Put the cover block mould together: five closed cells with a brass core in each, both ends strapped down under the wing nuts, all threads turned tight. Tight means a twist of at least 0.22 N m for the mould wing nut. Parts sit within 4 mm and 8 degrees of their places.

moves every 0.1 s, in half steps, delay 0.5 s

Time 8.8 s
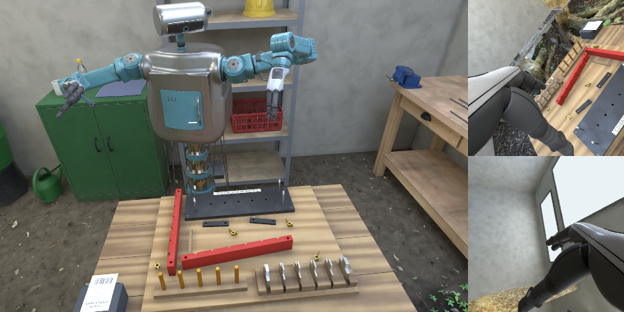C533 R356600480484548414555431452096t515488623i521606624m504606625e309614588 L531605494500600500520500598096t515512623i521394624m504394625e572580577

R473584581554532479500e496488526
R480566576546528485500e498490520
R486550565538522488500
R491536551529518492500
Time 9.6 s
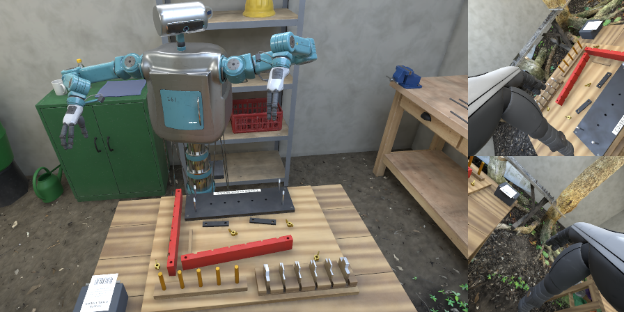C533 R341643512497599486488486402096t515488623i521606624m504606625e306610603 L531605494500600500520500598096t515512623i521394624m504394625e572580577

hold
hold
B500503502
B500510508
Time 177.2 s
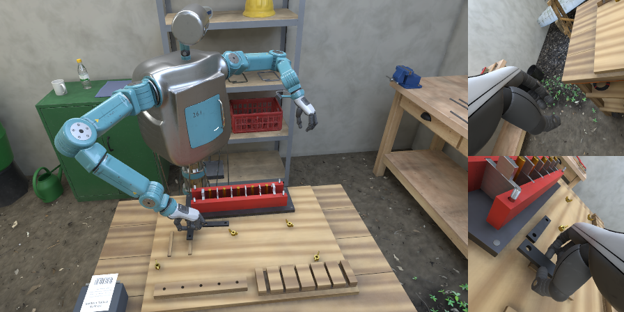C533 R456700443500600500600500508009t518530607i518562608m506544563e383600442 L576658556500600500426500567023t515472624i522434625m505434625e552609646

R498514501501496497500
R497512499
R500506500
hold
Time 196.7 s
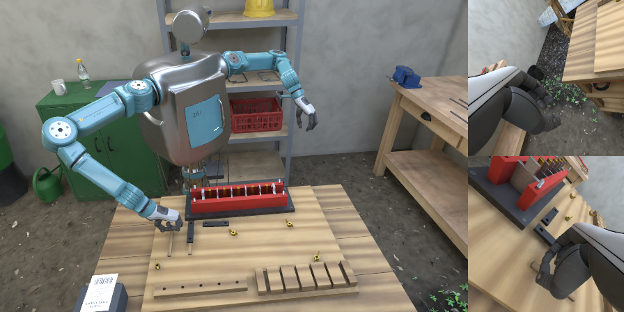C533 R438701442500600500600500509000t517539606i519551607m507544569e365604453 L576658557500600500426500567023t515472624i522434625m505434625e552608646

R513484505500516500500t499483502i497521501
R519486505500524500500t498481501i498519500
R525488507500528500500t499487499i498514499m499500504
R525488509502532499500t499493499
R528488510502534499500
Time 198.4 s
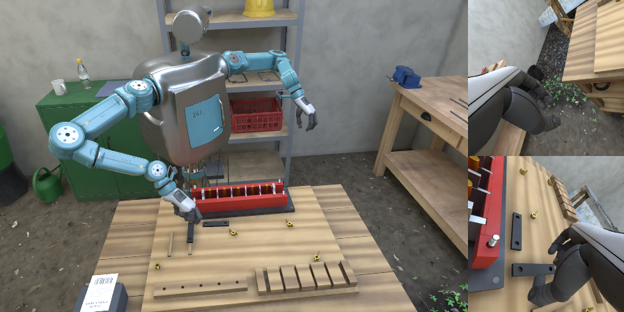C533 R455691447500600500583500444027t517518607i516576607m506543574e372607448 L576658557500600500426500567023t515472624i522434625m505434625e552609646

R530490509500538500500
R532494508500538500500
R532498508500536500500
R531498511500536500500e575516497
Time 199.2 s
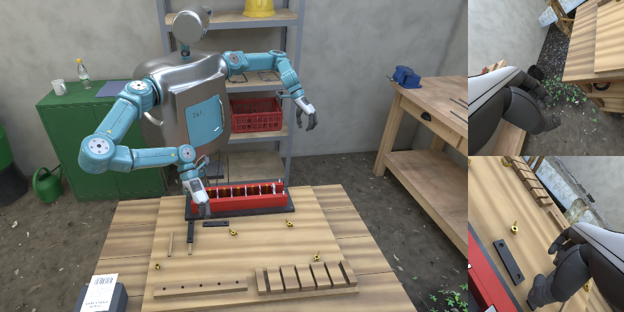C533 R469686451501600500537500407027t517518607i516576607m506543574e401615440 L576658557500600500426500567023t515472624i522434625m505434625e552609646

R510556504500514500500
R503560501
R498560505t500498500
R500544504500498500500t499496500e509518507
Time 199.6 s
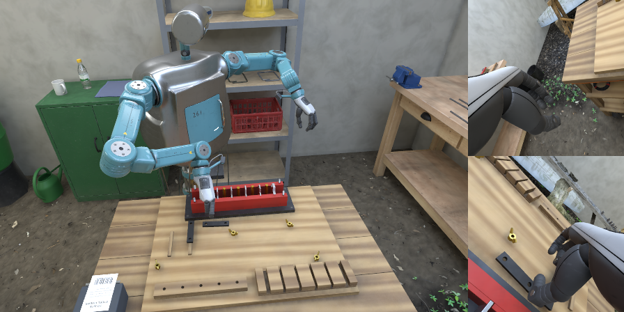C533 R475686453501600500514500401027t517518607i516576607m506543574e413617439 L576658557500600500426500567023t515472624i522434625m505434625e552608646

R500526504
Rt499495500
hold
Rt500494500
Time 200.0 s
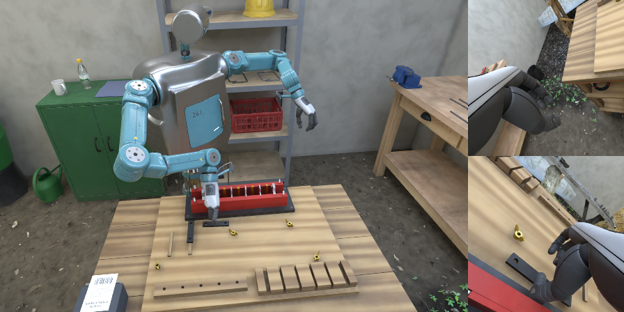C533 R478698454500600500502500400024t517520606i516576607m506543574e419625443 L576658556500600500426500567023t515472624i522434625m505434625e552608646

Rt500498500i500498500
R495510509t501502500i501495500
R493520509
R493524509t500502500i500495500
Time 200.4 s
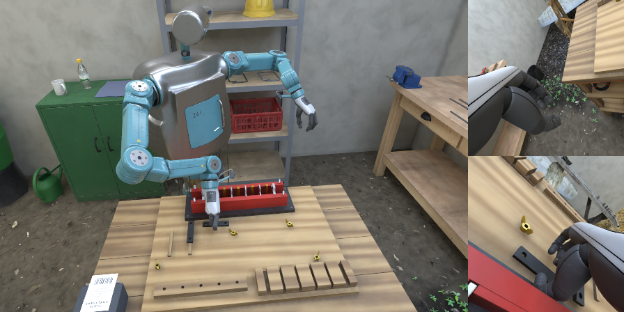C533 R478702453501600500502500400025t516520606i516576607m506543574e420626443 L576658556500600500426500567023t515472624i522434625m505434625e552609646

R493530505499500503500i500495500
R493532505t500500501i500495500
Rt501502502i500495500
Rt502503502i501495500
Ri501495500
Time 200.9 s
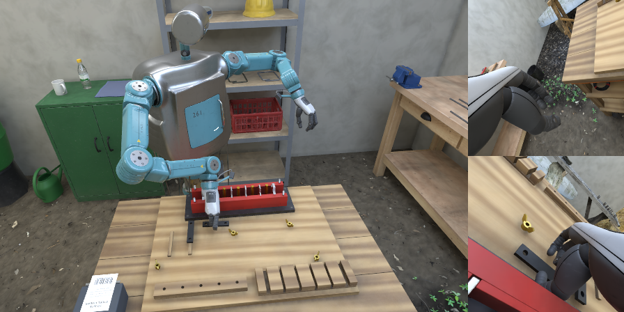C533 R478703454501600500502500400018t516524605i517571607m506543574e420627443 L576658557500600500426500567023t515472624i522434625m505434625e552609646

Rt502502503i501495500
Rt501502503i500495500
Rt501502503i500495500
R493528505t501502503i500495500
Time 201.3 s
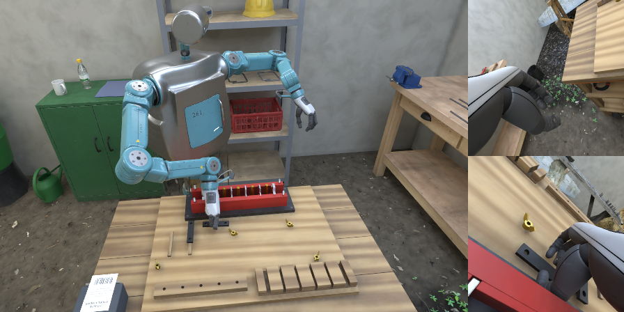C533 R478703454502600503502503400014t516525604i517565608m506543574e419627443 L576658557500600500426500567023t515472624i522434625m505434625e552609646

Rt502503502i501495500
Rt502503502i501495500
R492524506t502503502i501495500
R492518506t501503502
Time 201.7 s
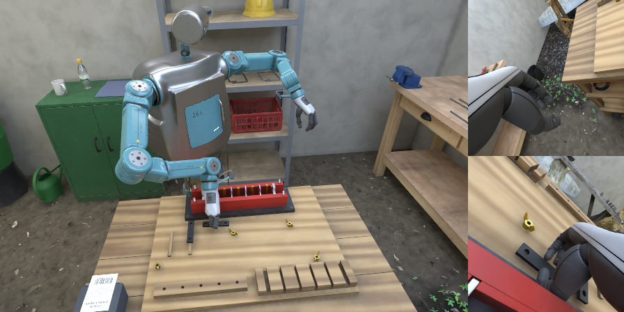C533 R478704454501600503502503400007t516529604i518559608m506543574e419627443 L576658557500600500426500567023t515472624i522434625m505434625e552609646

R493510505t501503502i500497500
R493502505t500503502
R494486502t500503501
R496466502t499504500e500482494
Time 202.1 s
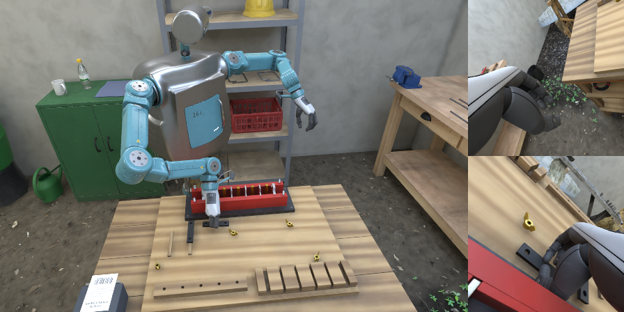C533 R478704454501600503502503400000t517534604i519554608m506543574e420627443 L576658557500600500426500567023t515472624i522434625m505434625e552609646

R499440503t499500500i500499499e497468488
R498424501498498501500t500502499i500497498m500500499e492462486
R490432496500488500500m500500497
R479452491500474500500i501497498
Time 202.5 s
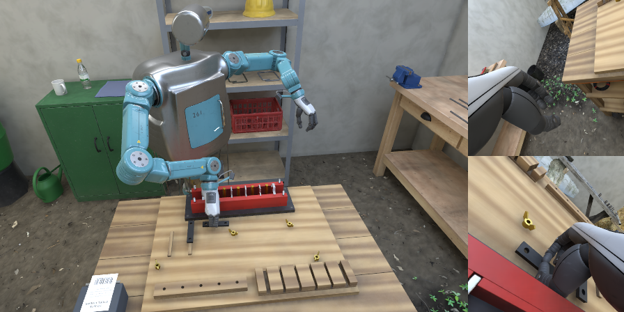C533 R477704455500600502502502400000t518539606i519551609m506543574e420627443 L576658556500600500426500567023t515472624i522434625m505434625e552609646

R472480490500466500500m500500497
R469502489498464501500m500500497
R469512489500462500500
R468512490500462500500
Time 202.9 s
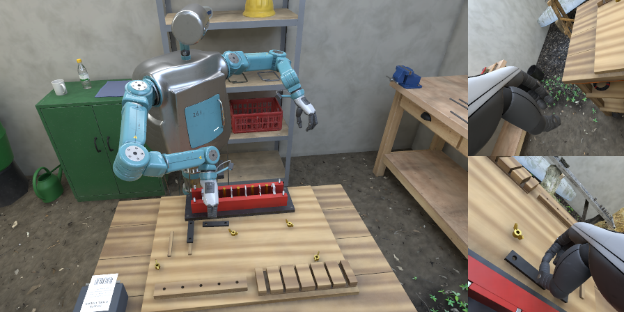C533 R477691455500600500504500400000t517540607i519551608m506543573e419622441 L576658557500600500426500567023t515472624i522434625m505434625e552608646

R468512490500462500500
R468514490500462500500
R469514489500462500500e435476510
R469512489500462500500
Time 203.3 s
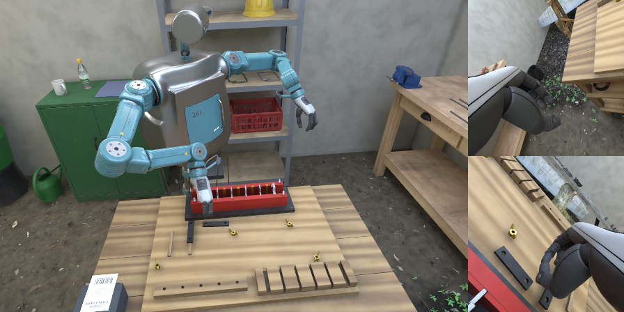C533 R470688452500600500531500405000t517540606i520551608m506543569e404615439 L576658557500600500426500567023t515472624i522434625m505434625e552608646

R469510489500462500500t500501499i500498499
R468512490500462500500
R468512490500462500500
R469512489502462499500
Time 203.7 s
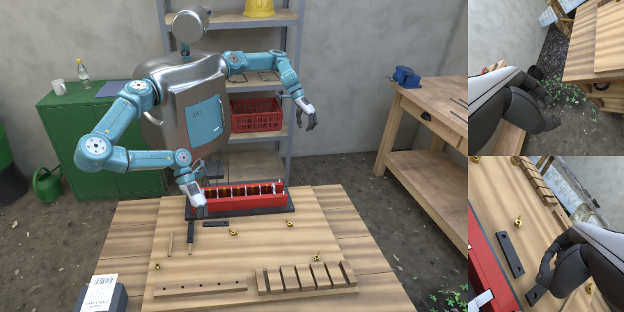C533 R463690450500600499556499417000t517540606i520551608m506543569e389611441 L576658557500600500426500567023t515472624i522434625m505434625e552609646

R469512489502462499500
R469512489500462500500
R469512489500462500500
R468514492501462502500
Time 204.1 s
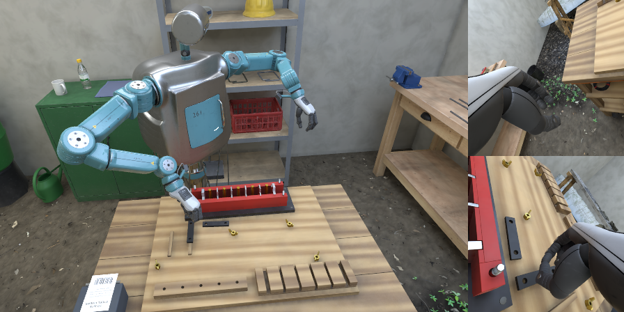C533 R456693448500600499577500437000t517539606i519551608m506543569e377608446 L576658557500600500426500567023t515472624i522434625m505434625e552609646

R468514492501462502500i500499499
R469512489500462500500
R472510490500466500500
R475510493500470500500
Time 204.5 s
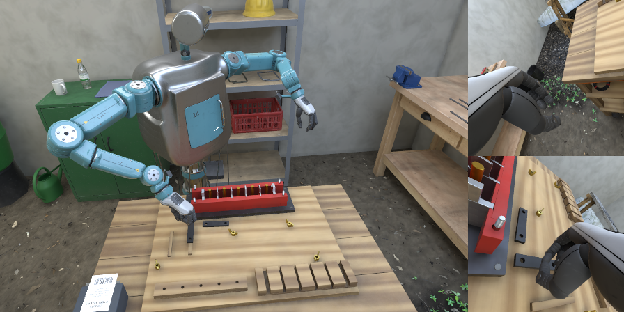C533 R451695446500600499590500457000t517539606i519551608m506543569e370606449 L576658557500600500426500567023t515472624i522434625m505434625e552609646

R478510494500472500500
R480508493500474500500
R482508494500476500500
R488510497500482500500
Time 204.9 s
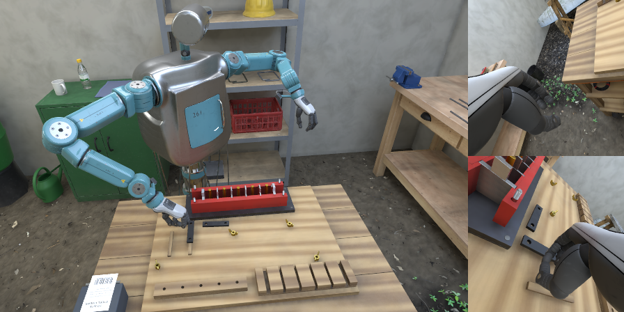C533 R443698444500600500599500486000t517539606i519551608m506543569e364604453 L576658557500600500426500567023t515472624i522434625m505434625e552609646

R493510499500488500500
hold
hold
R500500500
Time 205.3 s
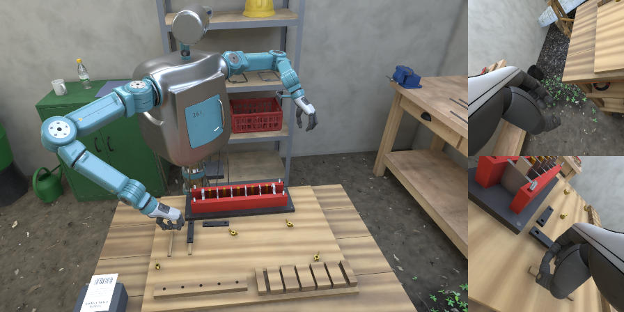C533 R439700443500600500600500504000t517539606i519551608m506543569e364604453 L576658557500600500426500567023t515472624i522434625m505434625e552609646

Ri501498499
R504498500i500499499
R516488506t500496502i499505500m500500502
R534482514t500490501i498513500m500500504
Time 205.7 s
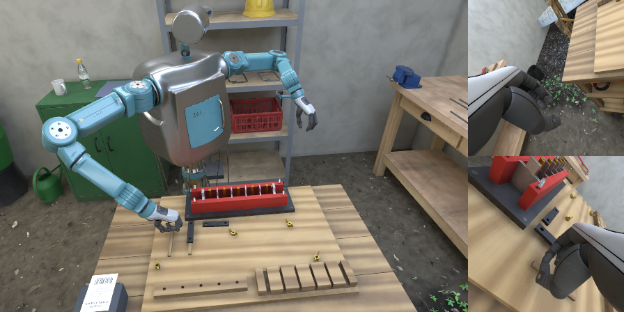C533 R438701442500600500600500510000t517539606i519551608m506543569e364604453 L576658557500600500426500567023t515472624i522434625m505434625e552609646

R558484525t500486501i498517500m500500505
R579490532m500500502
R591496536t500493500m500500502
R594500538t500497499
R594500538
R592498537502502499500
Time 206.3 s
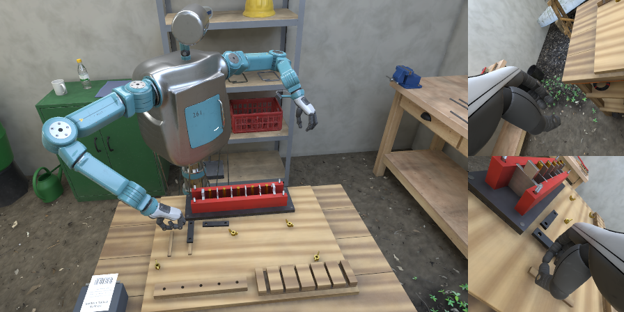C533 R443699444500600500600500509003t517533607i518559608m506543571e367604451 L576658557500600500426500567023t515472624i522434625m505434625e552609646

R586500533
R573504528
R548510521
R526512511
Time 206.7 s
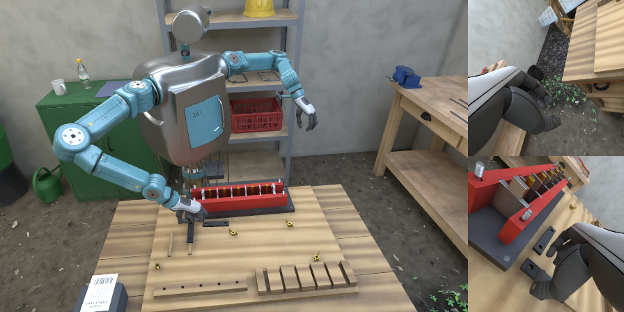C533 R460698451500600500600500510016t517525607i517569608m506543574e378607445 L576658557500600500426500567023t515472624i522434625m505434625e552609646

R508510503
R503504501
hold
hold
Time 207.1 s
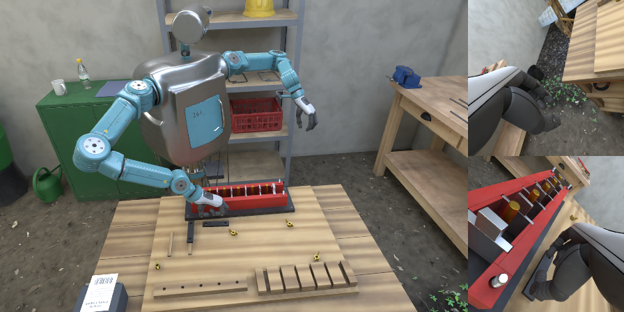C533 R479698459500600501600500509017t517524606i517569608m506543574e395615440 L576658557500600500426500567023t515472624i522434625m505434625e552609646

R499510498
R497520497498500501500
R497524497e507508501
R498522496e509506501
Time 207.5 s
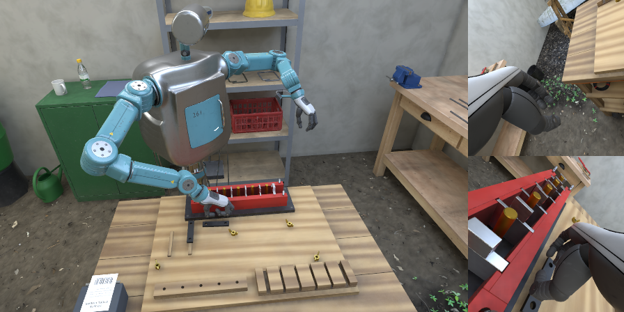C533 R481700460500600500600500509017t517524606i517569608m506543574e396616440 L576658556500600500426500567023t515472624i522434625m505434625e552609646

R500516496
R497512493
R494506485
R490504476
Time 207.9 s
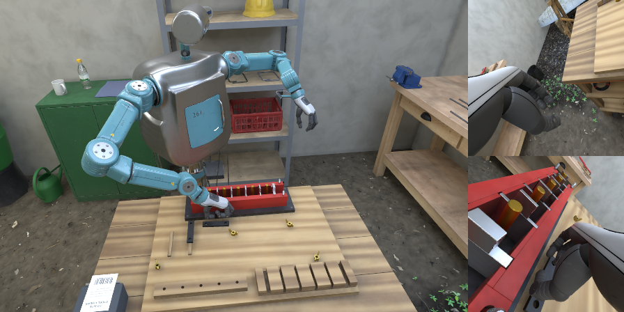C533 R481703459500600500600500509017t517524606i517569608m506543574e397617441 L576658557500600500426500567023t515472624i522434625m505434625e552609646

R489502470
R488500471
R488500472
R490498476t499500501
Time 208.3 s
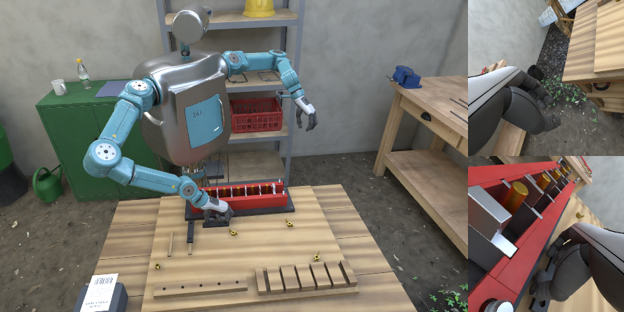C533 R480706458500600500600500509017t517524606i517569608m506543574e398618441 L576658557500600500426500567023t515472624i522434625m505434625e552608646

R493484488
R497472497t499500500
R501466502
R501468502
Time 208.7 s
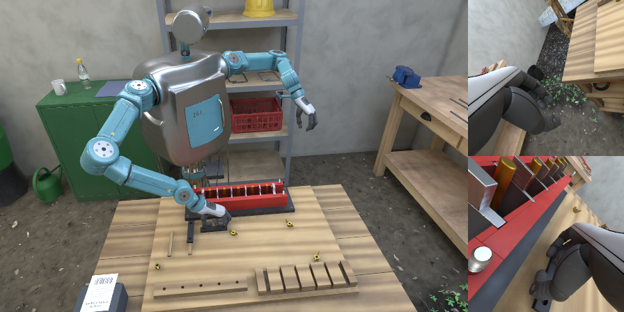C533 R478706451500600500600500509017t517524606i517569608m506543574e397615440 L576658557500600500426500567023t515472624i522434625m505434625e552608646

R501480502
R500492500t501500500
hold
hold
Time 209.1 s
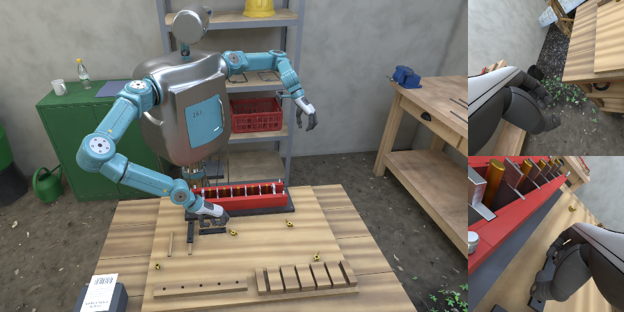C533 R477702450500600500600500509017t517524607i517569608m506543574e395612440 L576658557500600500426500567023t515472624i522434625m505434625e552608646

R500500500500508500500t500497500i500503500
R500502500500516500500t498493500i499507500
R497502499500524500500
R498500496500530500500t499496500
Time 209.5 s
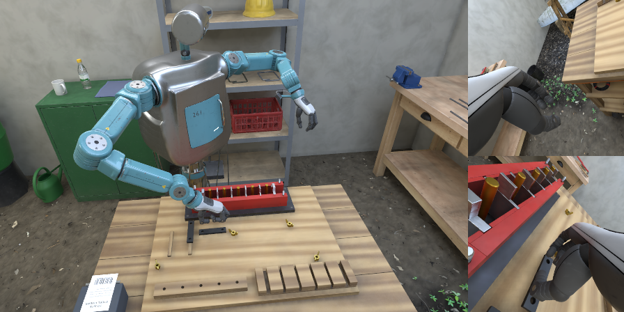C533 R477698450500600500600500509017t517524606i517569608m506543574e394610440 L576658557500600500426500567023t515472624i522434625m505434625e552608646

R498500494500536500500
R498502494500536500500
R498502496499536498500
R500500496499538498500
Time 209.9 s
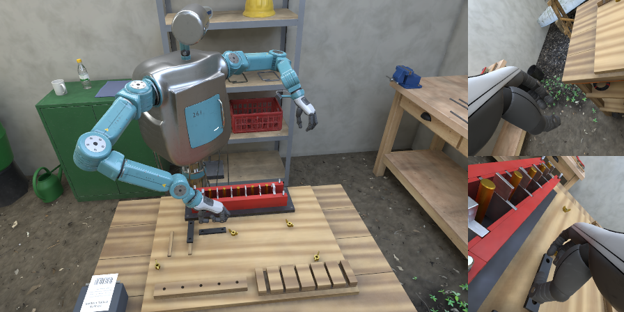C533 R477699450500600500600500499025t516519607i516575608m506543574e392612441 L576658557500600500426500567023t515472624i522434625m505434625e552608646

R501500497500538500500
R501500497500538500500
R498502496500536500500e511512500
R496502495500536500500
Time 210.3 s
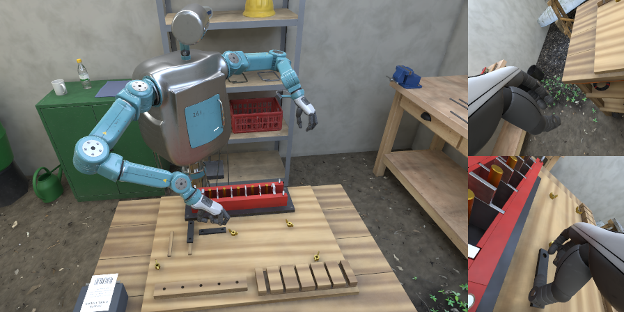C533 R476699449499600500597501476027t516518607i516576608m506543574e390616442 L576658557500600500426500567023t515472624i522434625m505434625e552608646

R498500496499536498500
R499502498500536500500
R498502496500536500500
R498500496500538500500
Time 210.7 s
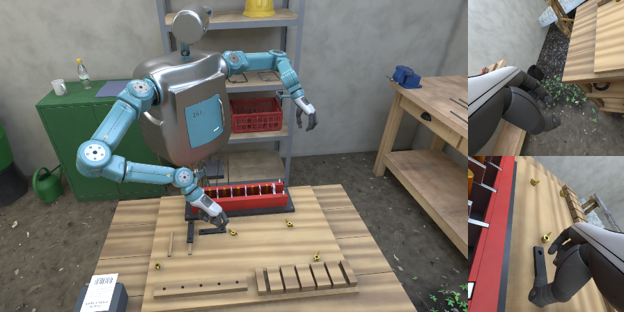C533 R476699448500600500587500450027t516518607i516576608m506543574e390620443 L576658557500600500426500567023t515472624i522434625m505434625e552608646

R498500496500538500500
R499502498500536500500
R498502496498536501500e529514501
R498502496499536503500
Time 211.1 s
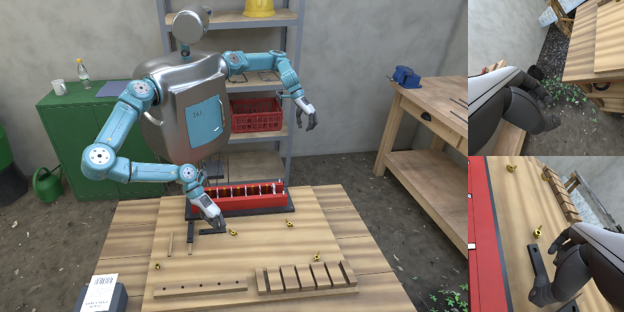C533 R476699447500600500568500427027t516518607i516576608m506543574e394624443 L576658557500600500426500567023t515472624i522434625m505434625e552609646

R500500496500536500500
R498502496500536500500
R498502496500534500500
R499502498500530500500
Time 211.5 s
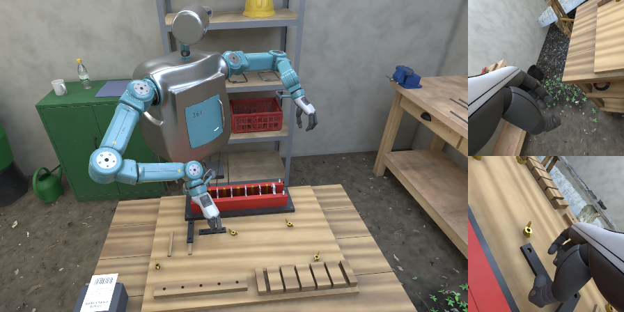C533 R475699447501600500549500413027t516518607i516576608m506543574e397627444 L576658557500600500426500567023t515472624i522434625m505434625e552609646

R499510498500522500500
R499518498500512500500
R499514498
R500504500500502500500
